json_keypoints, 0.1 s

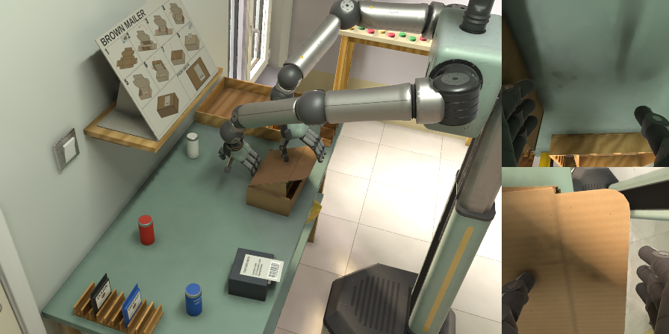R 454 56 965, -41 3 -91, -91 6 41, 114, tips 0 -66 145, 23 65 147, 0 65 147, -23 66 147. L 682 51 869, 2 -46 -89, 99 -8 6, 110, tips 0 65 145, 23 -63 147, 0 -63 146, -23 -62 147. Base. Camera 244 1423 2023, 21 -75 -63, -95 -31 4
{"right": {"points": [502.5, 53.1, 1074.7, 514.5, 52.0, 937.9, 392.8, 60.4, 992.4], "thumb": [0.0, -66.1, 145.1], "index": [23.0, 65.1, 146.8], "middle": [0.0, 65.1, 147.1], "ring": [-23.0, 65.7, 146.9]}, "left": {"points": [679.3, 106.0, 975.4, 746.6, 45.8, 873.0, 617.1, 56.2, 864.5], "thumb": [0.0, 64.9, 144.9], "index": [23.0, -62.9, 146.9], "middle": [0.0, -63.0, 146.3], "ring": [-23.0, -62.2, 147.2]}, "base": [0.0, 0.0, 0.000]}

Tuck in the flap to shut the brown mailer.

{"right": {"points": [495.2, 53.6, 1056.3, 518.4, 51.9, 920.7, 392.0, 60.6, 965.6], "thumb": [0.0, -66.4, 145.0], "index": [23.0, 65.1, 146.7], "middle": [0.0, 65.5, 147.0], "ring": [-23.0, 65.2, 146.8]}, "left": {"points": [674.8, 108.5, 975.3, 742.1, 48.4, 872.9, 612.7, 58.3, 864.6], "thumb": [0.0, 64.5, 144.6], "index": [23.0, -62.2, 146.8], "middle": [0.0, -62.5, 147.1], "ring": [-23.0, -62.2, 147.1]}, "base": [0.0, 0.1, 0.000]}
